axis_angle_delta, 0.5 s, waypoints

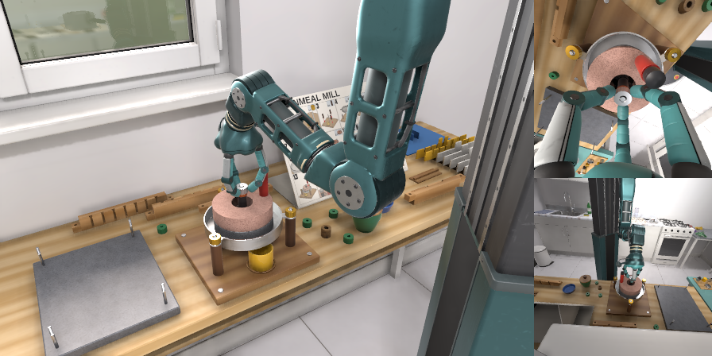R 342 -211 165, 0 0 -100, -66 75 0, 26, tips 0 -22 152, 19 11 153, -17 10 152. Base. Camera 140 552 633, 16 -85 -50, -98 -18 -2

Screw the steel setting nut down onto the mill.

position: 0.0 -0.1 0.0; rotation: 0.00 0.00 -1.00 50.3; gripper: 0.7; thumb: 0.0 1.4 -0.7; index: -1.8 -1.1 -1.0; middle: 1.6 -0.9 -0.9
base: 0.0 0.0 0.0
